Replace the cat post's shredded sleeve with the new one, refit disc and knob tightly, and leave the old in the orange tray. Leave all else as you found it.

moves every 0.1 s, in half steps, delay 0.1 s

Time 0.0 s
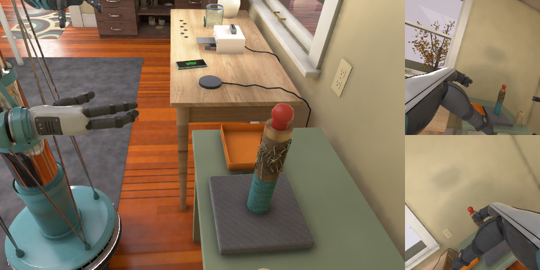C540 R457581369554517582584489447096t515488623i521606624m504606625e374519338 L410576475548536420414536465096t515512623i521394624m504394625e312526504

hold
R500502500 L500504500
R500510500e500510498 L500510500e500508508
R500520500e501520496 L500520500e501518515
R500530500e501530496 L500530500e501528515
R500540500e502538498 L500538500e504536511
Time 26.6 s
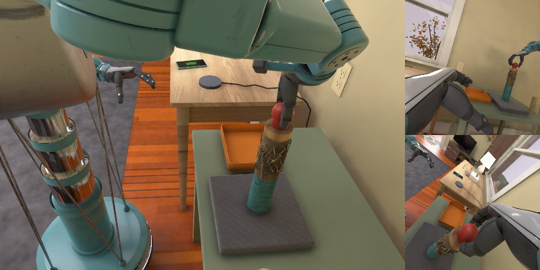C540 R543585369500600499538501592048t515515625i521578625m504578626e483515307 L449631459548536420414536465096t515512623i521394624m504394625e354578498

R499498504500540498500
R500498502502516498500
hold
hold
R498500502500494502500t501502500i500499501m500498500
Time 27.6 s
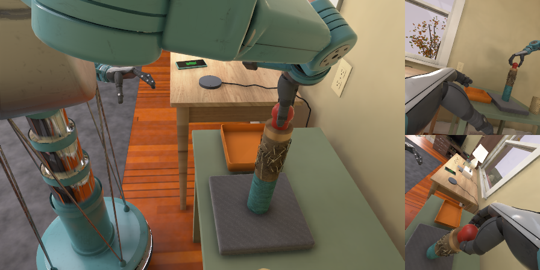C540 R543584369500600500508500600039t516519625i521574626m504573626e485515309 L449631459548536420414536465096t515512623i521394624m504394625e354578498

R502500502500398500500t502533489i499478493m501490496
R500500502500396500500t502533489i499478493m501489496e561508581
R500500502500396500500i499477494m501489497
R502498502498396500500t501531490i499479494m500489497
R500498502498396500500t501529491m500490497
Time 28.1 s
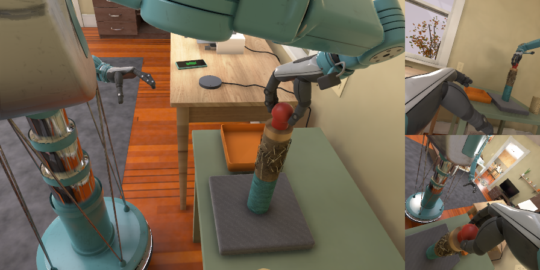C540 R543584369500600501429499571036t516521624i522573625m504572625e500518331 L449631459548536420414536465096t515512623i521394624m504394625e354578498

R500500502498396500500t501526492i499482495m500491497
R500500502498396500500t501523494i499484496m501492498
R500498502498396500500t500521495i500485497m501493498
R500498502498396500500t500520495i499486497m500494498
R500498502498396500500i499487497m500494498e506478524
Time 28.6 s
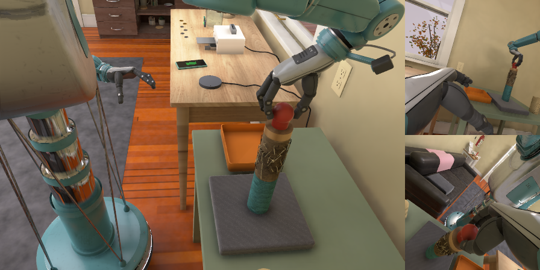C540 R543584369499600501402500482037t516520624i522572626m504571625e506519349 L449631459548536420414536465096t515512623i521394624m504394625e354578498

R500498502498394498500t499519496
R500498502498394498500t499520495
R500498502500396500500t499522494i499485496
R500498502500396500500t499523494m501493498
R500498502500396498500t499524494i500484496
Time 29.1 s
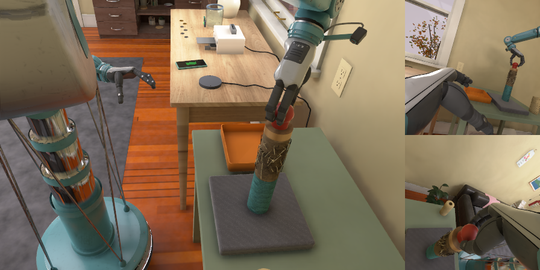C540 R543584369499600500459500409037t516520624i521573625m504571625e506512346 L449631459548536420414536465096t515512623i521394624m504394625e354578498

R500498502500396498500t500525494i500483496
R500498502500396498500m500492498e483474450
R500498502500394498500
R500498502502394498500t500524494
R500500502502396500500
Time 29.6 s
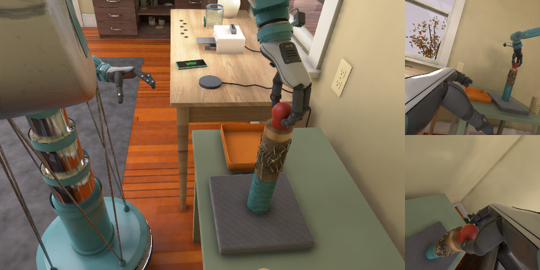C540 R543584369499600500560500420036t515521624i522572626m504572626e501507331 L449631459548536420414536465096t515512623i521394624m504394625e354578498

R500500502502396500500t500522494i499485496e452512415
R500498500502396498500t501522495m501493498
R498498500502394498500t501521495
R498500502502396498500
R498498502502400500500
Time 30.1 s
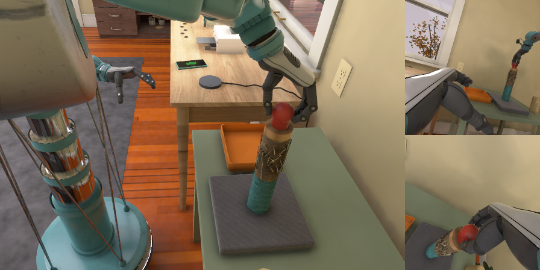C540 R543584369499600499600501493037t515520624i522572625m505572625e486511310 L449631459548536420414536465096t515512623i521394624m504394625e354578498

R498498500502406500500
R498500500502418498500
R500498500502434498500t502522495i498485497
R500498500502458498500
hold
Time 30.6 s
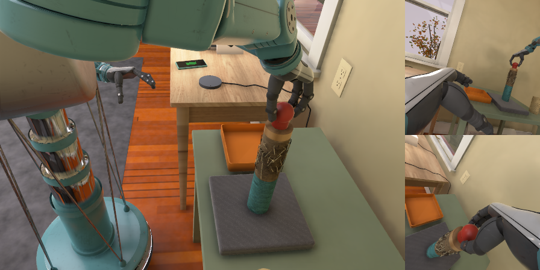C540 R543584369500600499582500557037t516520624i521572626m505572625e479513303 L449631459548536420414536465096t515512623i521394624m504394625e354578498

R500498500502496500500
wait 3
Rt501520495i499486497m500493498
hold
R500498502
hold
hold
R500498500500506500500t501514497i500491498m500496498
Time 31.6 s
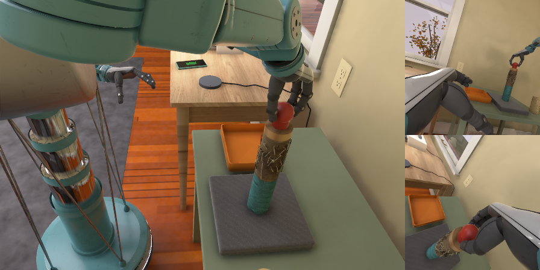C540 R543584369500600500582500558037t515520624i521573626m504572625e478513303 L449631459548536420414536465096t515512623i521394624m504394625e354578498

R500498500500514500500t500503500i500498500m500499500
R500498500500528500500t500499500i500501500m500501500
R500498500500542500500t500499500i500502500m500501500
R500500500500566500500t501499500i500502500m500502500
R500500500500588500500t501498500i500502500m500503500
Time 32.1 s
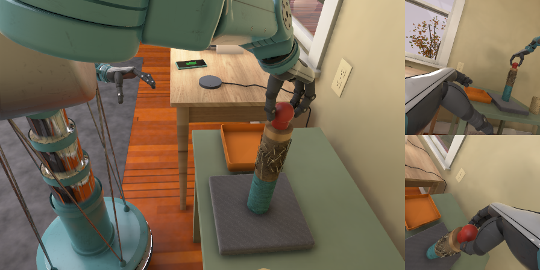C540 R543584369500600500596500527042t515518625i521575626m504574626e481512305 L449631459548536420414536465096t515512623i521394624m504394625e354578498

R500500502500600500500t501496500i499504500m500505500
R500500502498602500500t500497500i500503500m500503500
R500502502498604500500t500499500
R500502500498604502500
R498502500498604502500
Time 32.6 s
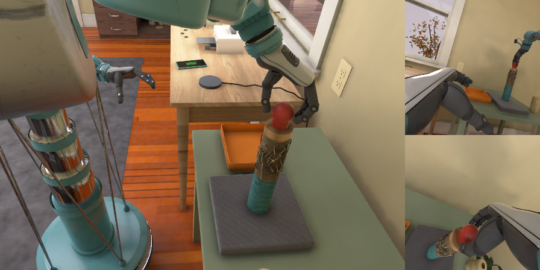C540 R543584369500600501578500438048t516515625i521578626m504578626e495511321 L449631459548536420414536465096t515512623i521394624m504394625e354578498

R498500500498604502500i500499500e545502580
R498500500500604502500
R500500502500604502500
R498502502500602502500e523508562
R498502500498602500500e519498559
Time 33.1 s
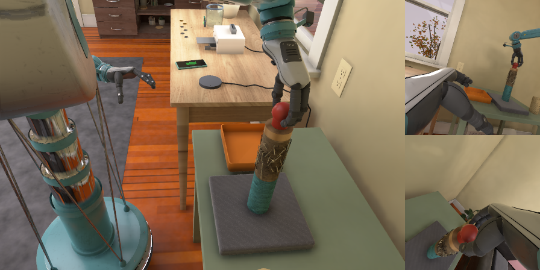C540 R543584369500600500493500400047t516516625i521578626m504578626e504513340 L449631459548536420414536465096t515512623i521394624m504394625e353578498

R500500500498602500500e515492556
R500500500500602500500
R502498500500602500500
R500500500500602500500
R500500500500602500500
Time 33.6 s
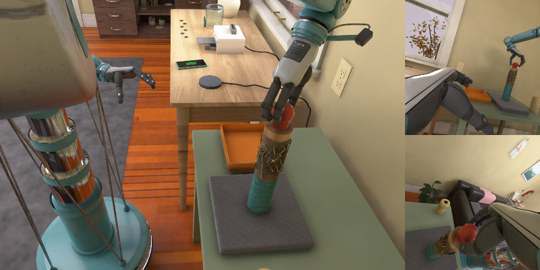C540 R543584369500600500419500441047t516516625i521578626m504578626e507516350 L449631459548536420414536465096t515512623i521394624m504394625e354578498

R500500498500602500500e498512491
R500500498500602500500
R500500498500602500500
R500502498500602500500
R500500500500602500500
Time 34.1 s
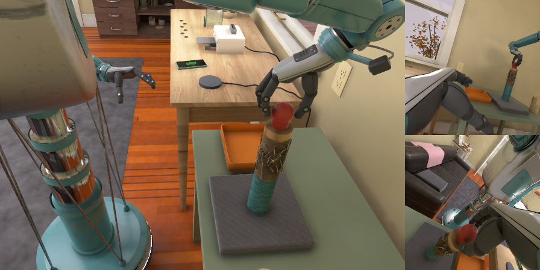C540 R543584369500600499409500542047t516516625i521578626m504578626e504518340 L449631459548536420414536465096t515512623i521394624m504394625e354578498

R500500500500602500500
R498500498500602498500
R498500498500602498500
R498498500502602498500
R500498502502600498500
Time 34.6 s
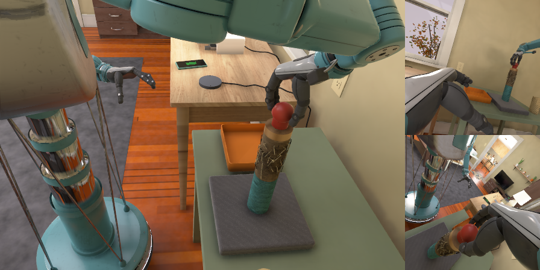C540 R543584369499600499473501596047t516516625i521578626m504578626e491516316 L449631459548536420414536465096t515512623i521394624m504394625e354578498

R498500500500598498500
R498500500500584498500
R498498502502564498500
R499498504502538498500
R500500502
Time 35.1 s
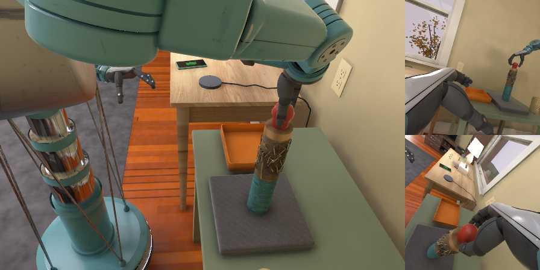C540 R543584369499600500546501589047t516516625i521578626m504578626e481514305 L449631459548536420414536465096t515512623i521394624m504394625e354578498

hold
hold
hold
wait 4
R500500500500494500500t500505500i500494500m500495500
R500500500500486500500m500494500
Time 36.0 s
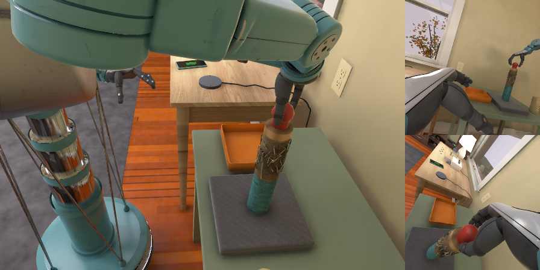C540 R543584369500600500547500588046t516516625i521576626m504577626e480514305 L449631459548536420414536465096t515512623i521394624m504394625e354578498

R500502500498474500500t500505500i500493500m500494500
R500502500498458500500t499501499i500497499m500499499
R500502498500432500500t500514497i500489497m500496498
R500500498500408500500t501528492i499481494m501492497e555504554
R502500500500398500500t503536488i499475492m501489496
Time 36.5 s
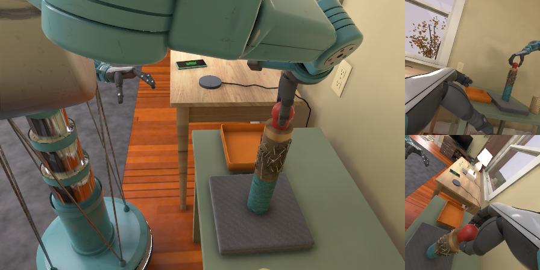C540 R543584369500600500508500600038t516520624i522573625m504572625e488515312 L449631459548536420414536465096t515512623i521394624m504394625e354578498

R502498500500396500500
R502498500500396500500i499475493m500489497
R502498502498396500500t503532490
R500498502498396500500t502530491i498477494m500490498
R500498502498396500500t502527492i498480494m500491497
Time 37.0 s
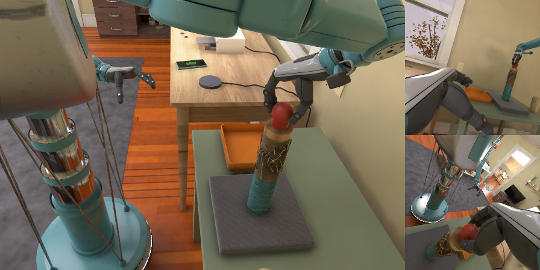C540 R543584369500600500422500563036t516521624i522572626m504571625e503519336 L449631459548536420414536465096t515512623i521394624m504394625e354578498

R500500502498396500500t501524494i499483495m501493498
R502500502498396500500t501520495i499485496m501495498
R502498502498396500500t500518496i499486497m501496499
R500498500498396498500t500517497i499487497e508478520
R500498500498396498500t499518496i499486497
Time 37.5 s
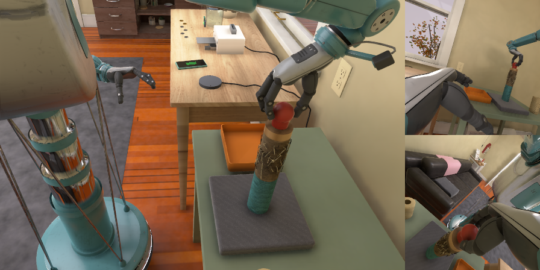C540 R543584369500600500404500472037t517520624i521572626m504572625e507517350 L449631459548536420414536465096t515512623i521394624m504394625e354578498

R500498502498396498500t500520495i499485496m500495498
R502500502498396500500t500521495m500494498
R502500500500396500500i499484496
R500498500500396500500t500523494i499482495
R500498502500396500500t500524494m501493498
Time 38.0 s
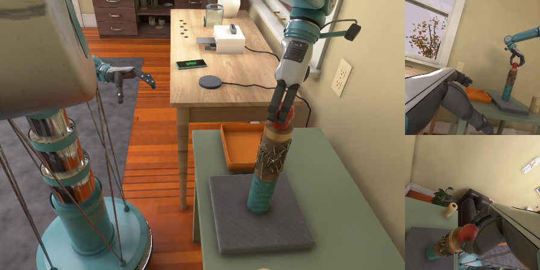C540 R543584369500600500478500402037t516520624i521572626m504572625e505511343 L449631459548536420414536465096t515512623i521394624m504394625e354578498

R500498502500398500500
R500498500500398500500e477476440
R500498500500398500500
R498500500502398500500
R498500500502396500500e450514413
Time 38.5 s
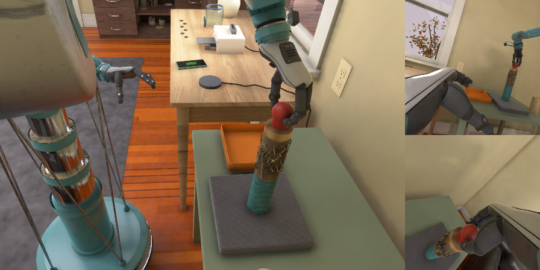C540 R543584369500600499567500426037t515520624i521572625m504572625e499507327 L449631459548536420414536465096t515512623i521394624m504394625e354578498

R500498500502396500500
R500498500502398500500
R498500500502398498500
R498498500502402498500
R498498500500408500500
